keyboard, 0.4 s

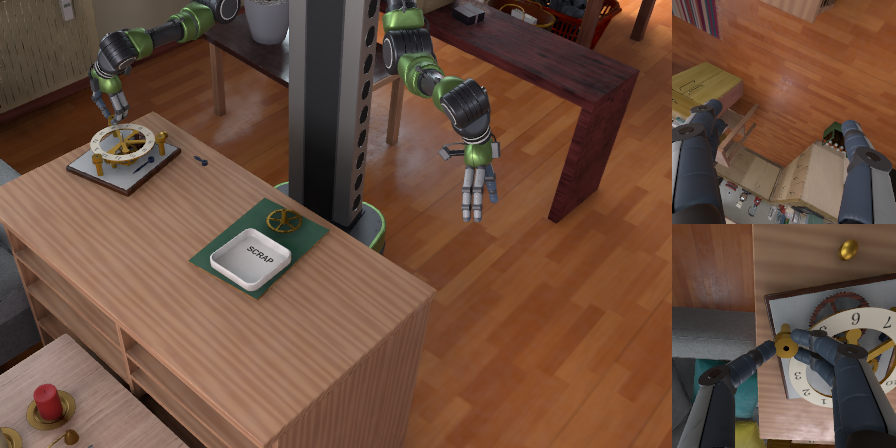R -560 1189 1735, 0 100 0, 85 0 -53, 16, tips 0 -16 144, 12 16 145, -12 17 146. L 354 1016 1205, 15 88 -45, 48 33 81, 126, tips 0 75 145, 12 -74 147, -12 -74 147. Base. Camera 2073, 3 67 74, 100 -4 0

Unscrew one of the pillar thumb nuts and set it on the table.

R> a1 s2 q46 x15 thumb 0 3 -1 index 0 -1 0 middle 0 -2 0
